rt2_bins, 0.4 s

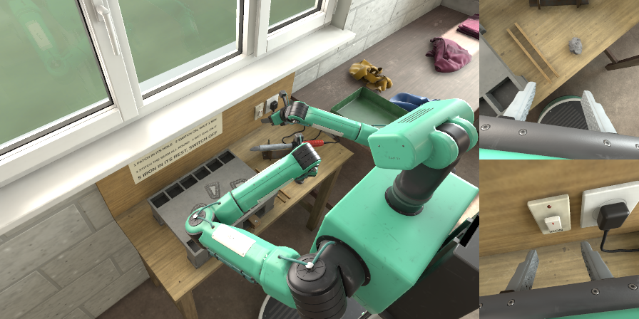R 740 -365 126, 75 -4 -66, -4 -100 1, 61. L 401 -136 215, 26 -31 -91, -77 -64 0, 65. Base. Camera 27 542 1155, 46 -46 -76, -69 -72 3

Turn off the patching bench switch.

0 79 123 173 117 179 131 69 128 128 128 128 128 128 103 128 128 128
